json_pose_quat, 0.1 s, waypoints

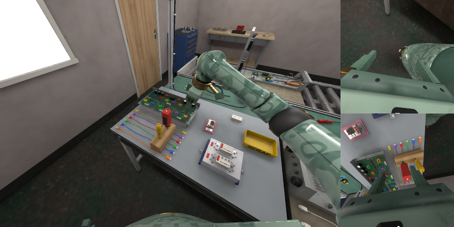R 523 -108 1118, 13 19 -97, -83 56 0, 66. L 112 327 673, 36 -11 -92, -26 -97 1, 110. Base. Head -2 45. Camera 120 0 1471, 71 -3 -71, -3 -100 0
{"right": {"position": [0.523, -0.108, 1.118], "rotation": [0.101, -0.467, 0.877, 0.052], "gripper": 0.066}, "left": {"position": [0.112, 0.327, 0.673], "rotation": [0.031, 0.973, -0.127, 0.191], "gripper": 0.110}, "base": [0.000, 0.000, 0.000], "head": [-0.034, 0.784]}

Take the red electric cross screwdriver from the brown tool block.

{"right": {"position": [0.522, -0.111, 1.118], "rotation": [0.102, -0.469, 0.876, 0.054]}, "left": {"position": [0.111, 0.326, 0.674], "rotation": [0.030, 0.973, -0.127, 0.192]}, "base": [0.024, 0.071, 0.037], "head": [-0.039, 0.784]}
